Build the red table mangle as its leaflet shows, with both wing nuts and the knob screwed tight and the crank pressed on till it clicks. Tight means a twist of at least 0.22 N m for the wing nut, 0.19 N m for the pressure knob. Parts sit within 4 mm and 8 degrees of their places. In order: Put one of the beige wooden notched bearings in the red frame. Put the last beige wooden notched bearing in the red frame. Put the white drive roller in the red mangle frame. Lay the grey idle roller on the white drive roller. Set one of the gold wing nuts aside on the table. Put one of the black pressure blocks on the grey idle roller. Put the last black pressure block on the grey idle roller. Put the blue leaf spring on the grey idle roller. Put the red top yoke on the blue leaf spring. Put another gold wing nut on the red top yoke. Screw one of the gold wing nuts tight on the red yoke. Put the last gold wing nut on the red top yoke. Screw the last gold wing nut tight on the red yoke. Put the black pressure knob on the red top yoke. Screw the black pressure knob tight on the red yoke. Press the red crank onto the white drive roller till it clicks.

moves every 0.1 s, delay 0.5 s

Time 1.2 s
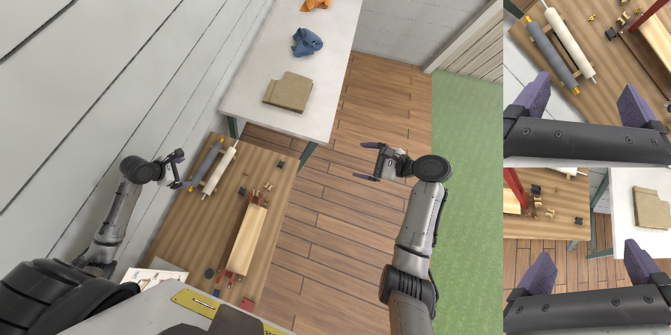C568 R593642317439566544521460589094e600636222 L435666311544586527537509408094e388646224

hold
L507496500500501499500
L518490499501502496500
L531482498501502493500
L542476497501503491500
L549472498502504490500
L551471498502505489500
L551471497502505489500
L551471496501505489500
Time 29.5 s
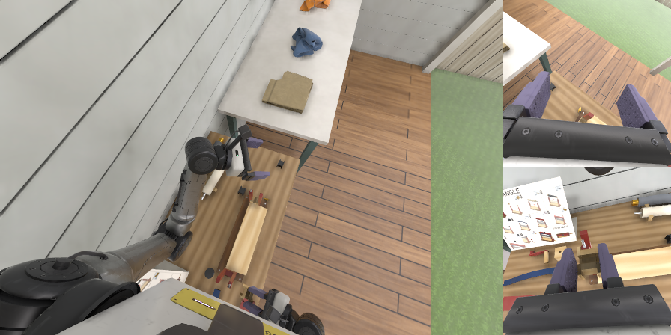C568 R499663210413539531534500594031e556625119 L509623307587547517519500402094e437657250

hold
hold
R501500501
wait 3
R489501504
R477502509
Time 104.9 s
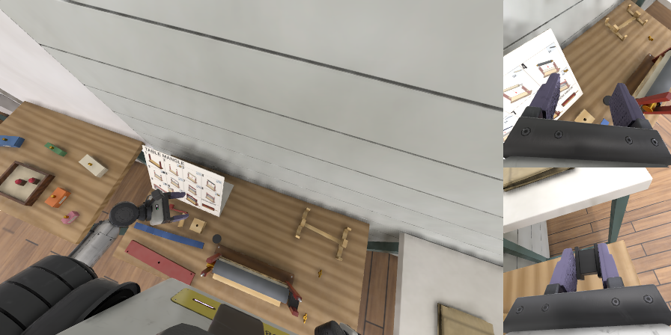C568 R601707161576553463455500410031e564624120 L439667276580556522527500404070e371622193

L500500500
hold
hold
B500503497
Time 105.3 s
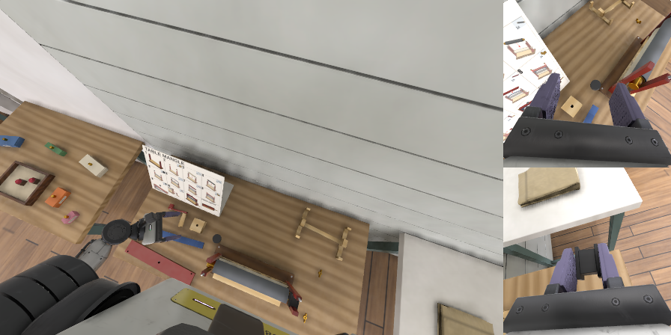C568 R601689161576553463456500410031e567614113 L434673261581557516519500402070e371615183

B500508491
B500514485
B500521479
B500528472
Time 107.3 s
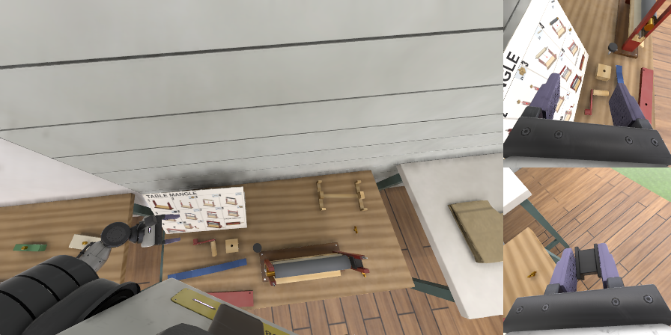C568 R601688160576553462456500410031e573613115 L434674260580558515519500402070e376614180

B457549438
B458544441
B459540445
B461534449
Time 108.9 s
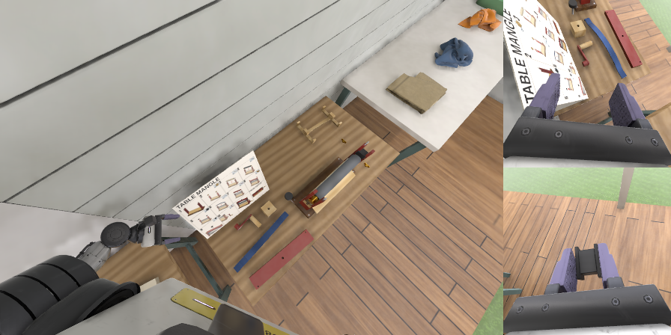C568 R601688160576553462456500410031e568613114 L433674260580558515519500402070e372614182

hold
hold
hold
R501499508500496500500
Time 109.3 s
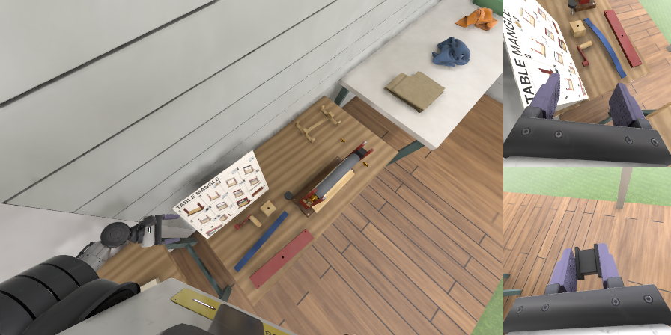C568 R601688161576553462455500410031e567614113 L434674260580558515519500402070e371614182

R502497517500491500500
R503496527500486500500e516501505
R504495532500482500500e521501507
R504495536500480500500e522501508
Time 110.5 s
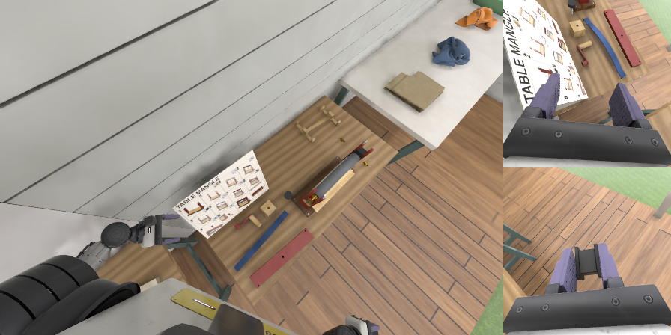C568 R602684183585553498498500400031e579614118 L434674260580558515519500402070e371614182

R496495532501479501500
R496495531500480501500e525494513
R496494531500480500500e525494515
R496494531500480500500e524494515
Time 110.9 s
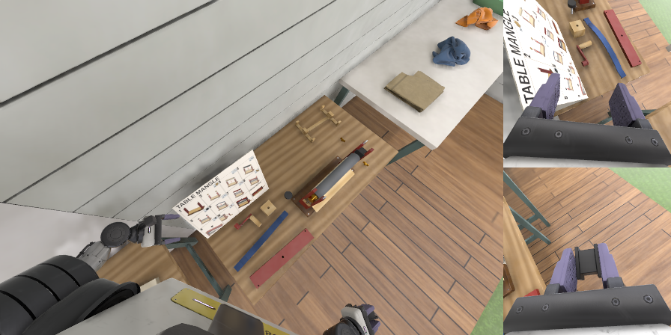C568 R601682198581553526530500405031e590613123 L434674260580558515519500402070e371614182

R495495531500480500500e522494515
R495495530500480500500e522493516
R495494531501480500500e522492517
R495495530500480500500
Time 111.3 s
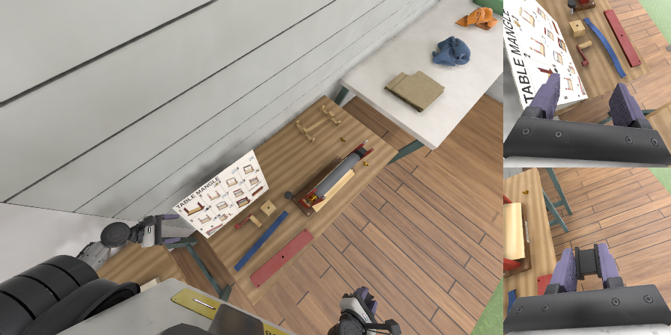C568 R599680210571553546554500416031e597612127 L434674260580558515519500402070e371614182

R495495530500480500500
R494494530500480501500
R494494529500480501500
R495494529500480500500
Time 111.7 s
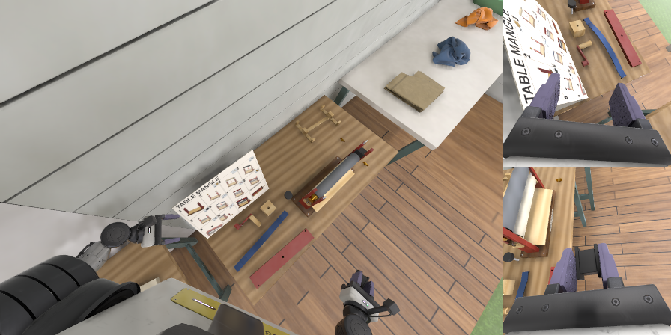C568 R597678223556553564576500435031e606610133 L434674260580558515519500402070e371614182

R495495529500480500500
R494495529500480500500
R494495528500480500500
R494494528500479500500
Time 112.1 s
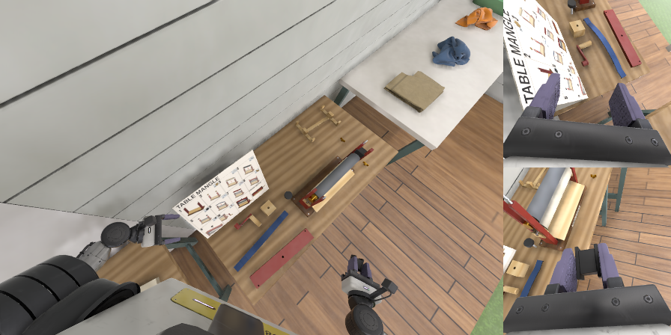C568 R594675237532553579593500463031e616606143 L434674260580558515519500402070e371614182

R494494528500480500500
R494494528500480500500
R494495527500480500500
R494495527500480500500
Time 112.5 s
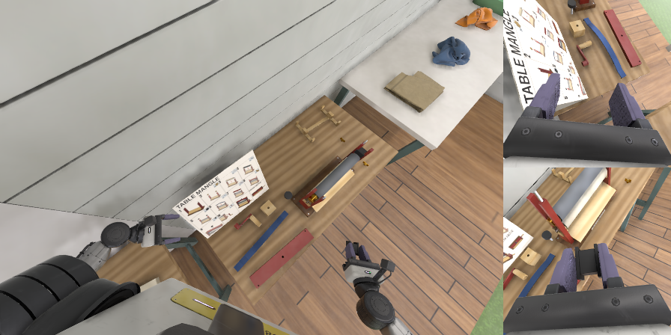C568 R592673248511553584599500487031e621604149 L434674260580558515519500402070e371614182

R494495526500480500500
R495495524500482500500
R497495521500484500500
R496495519500485500500
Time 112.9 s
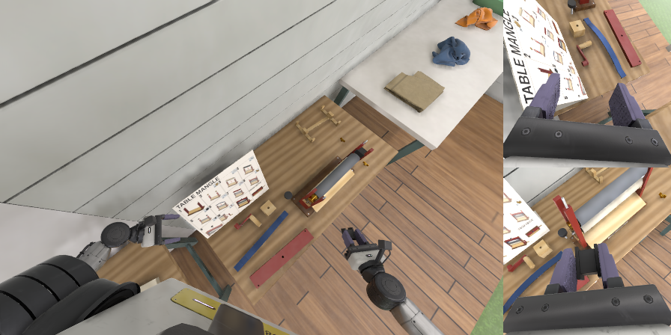C568 R589671260486553584599500517031e626603158 L434674260580558515519500402070e371614182

R496495520500485500500
R496495521500485500500
R497496518500487500500
R498497513500489500500e502498519
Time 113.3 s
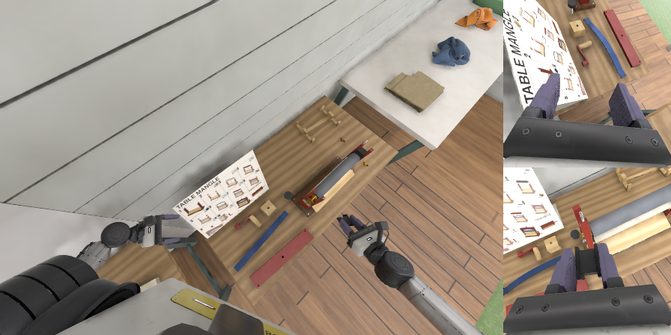C568 R586669270464553577590500543031e632600171 L434674260580558515519500402070e371614182

R498499507499494500500e501499509
hold
R500499500500500500500
hold
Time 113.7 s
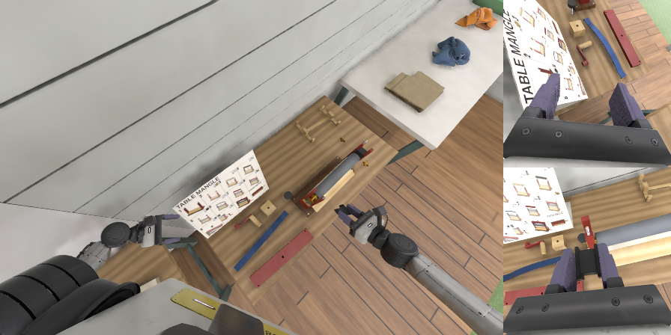C568 R585667278448552567579500561031e635595185 L434674260580558515519500402070e371614182

hold
R493500509
R484501519
R474502530500500499500e496508534
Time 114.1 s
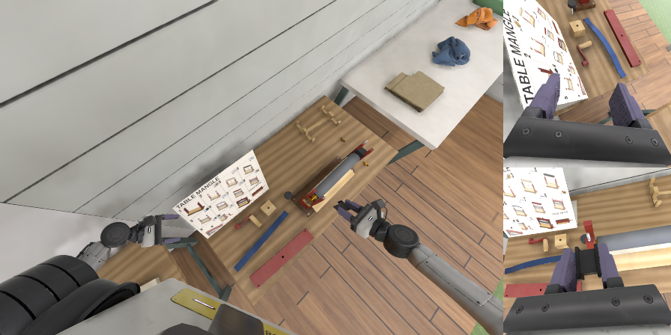C568 R584667281443553563574500567031e636594191 L434674260580558515519500402070e371614182

R471503533
R474507529
R482512521
R491516510
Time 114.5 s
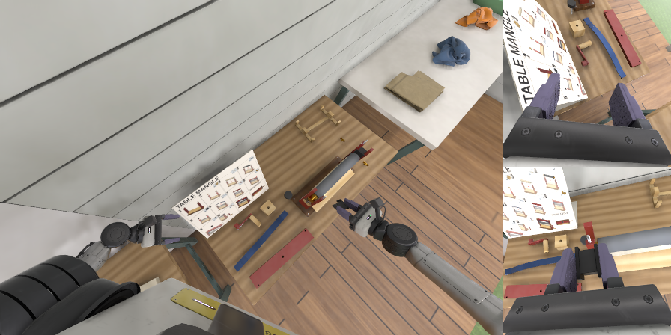C568 R582667283443553563574500567031e636595192 L434674260580558515519500402070e371614182

R497518502
R500516499
R500513499
R501512500
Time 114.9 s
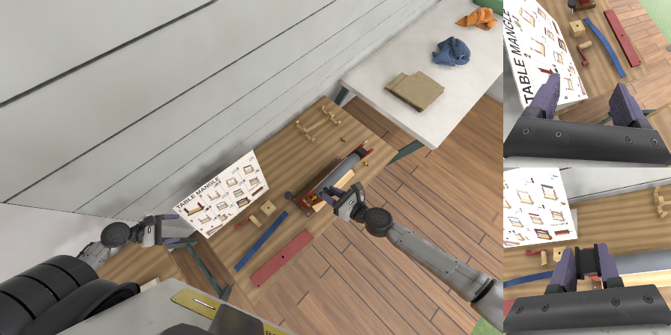C568 R571669295443553563574500567031e633598207 L434674260580558515519500402070e371614182

R501510500
R500506500
hold
hold
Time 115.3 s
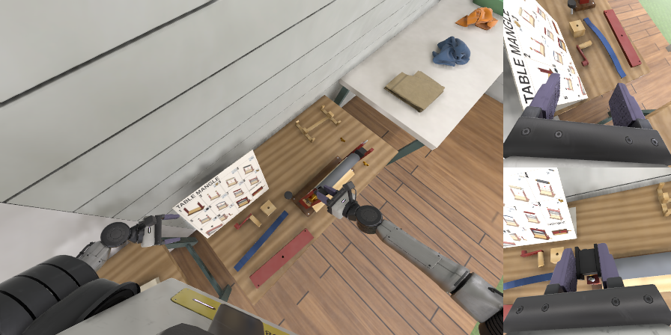C568 R570676297443553563574500567031e630604209 L434674260580558515519500402070e371614182

hold
R500510500
R500521500
R498527499
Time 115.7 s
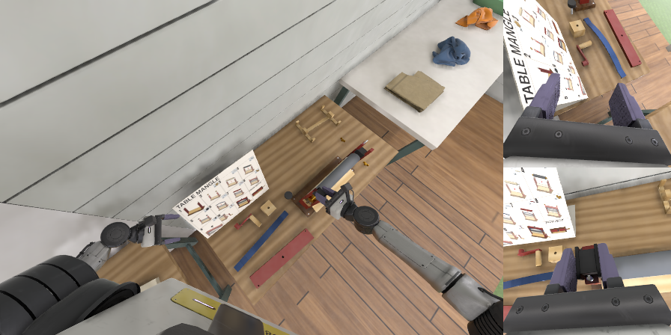C568 R570679297444553563574500567031e628608208 L434674260580558515519500402070e371614182

R499526499
R499522499
R499517498
R499512499
R499510499
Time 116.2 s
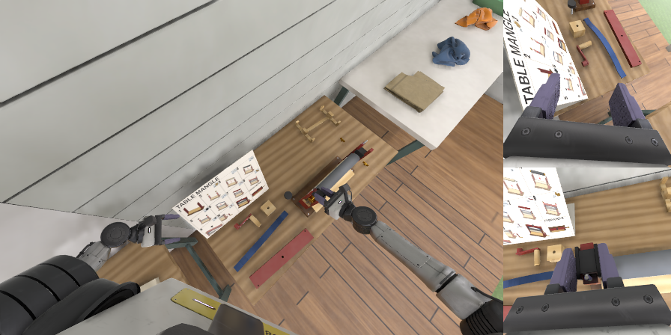C568 R570684297443553563574500567031e626612208 L434674260580558515519500402070e371614182

R499507499
hold
hold
hold
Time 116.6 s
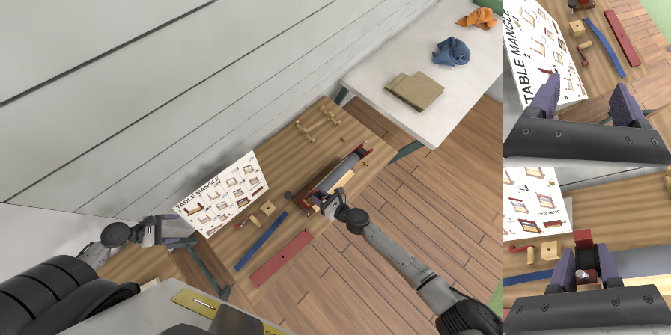C568 R570693297444553563574499567031e620622206 L434674260580558515519500402070e371614182

R499500499499500500523
hold
hold
R500500499
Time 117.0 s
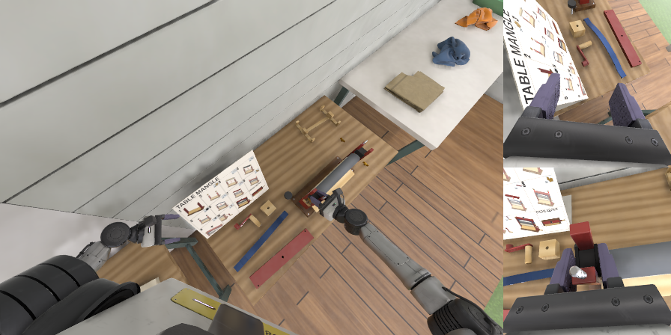C568 R570695297443553563574499567031e619623205 L434674260580558515519500402070e371614182

hold
hold
R501500499
R508497491
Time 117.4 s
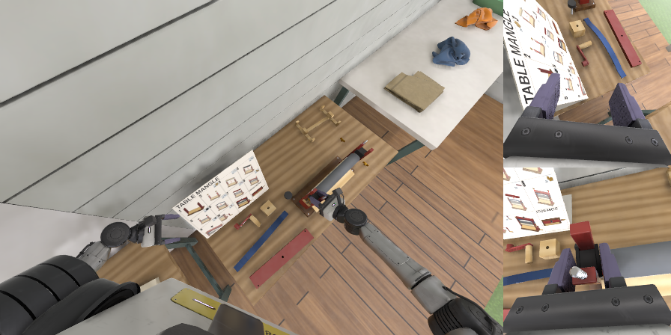C568 R569695296443554563574500567039e620623206 L434674260580558515519500402070e371614182

R516494481
R522493468500498500500
R520493459500496500497
R501499453500491500500e508490468
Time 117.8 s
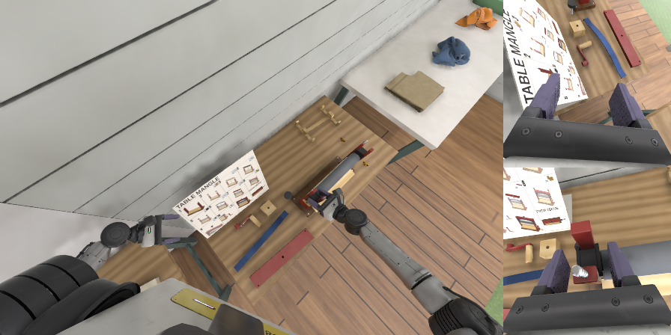C568 R569695296444554563574500567054e620622206 L434674260580558515519500402070e371614182

R480506451500486500500e503495478
R468510452500483500500e500499484
R467510451500482500500e499500487
R467511452500481500500
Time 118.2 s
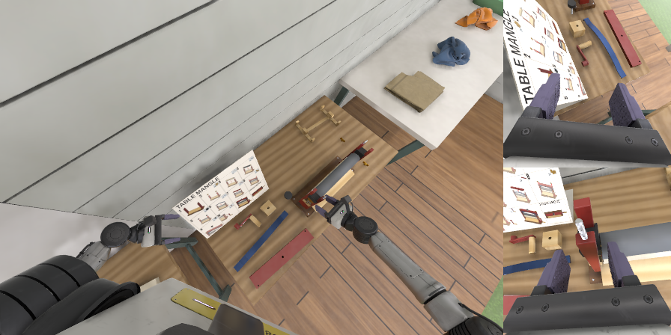C568 R576693287443554562573500568054e623620198 L434674260580557515519500402070e371614182

R467512454499480500500
R467513457499479500500
R468513461500479500500
R469513465500480499500
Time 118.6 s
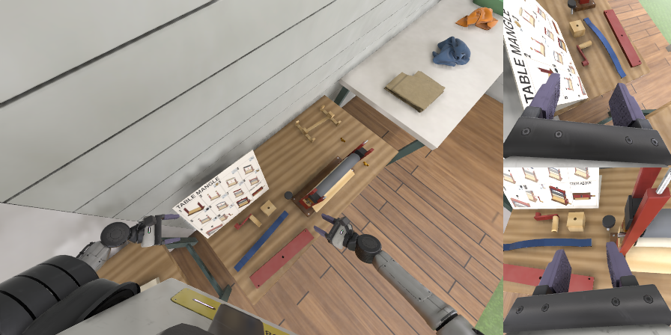C568 R569695266432554549558499581051e625617187 L433674260580558515519500402070e371614182

R470512470499480499500
R472512474499480500500e494509518
R473513479500480500500
R472513483500480499500
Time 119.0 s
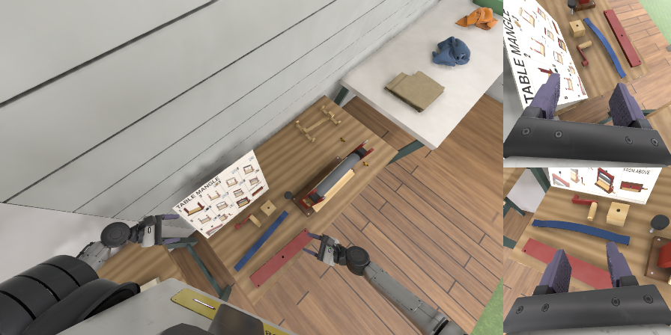C568 R556700247421555527532500595051e624618184 L434674260580558515519500402070e371614182

R471512486500480499500
R472512491500480499500
R472513496500480499500
R471513501500480499500
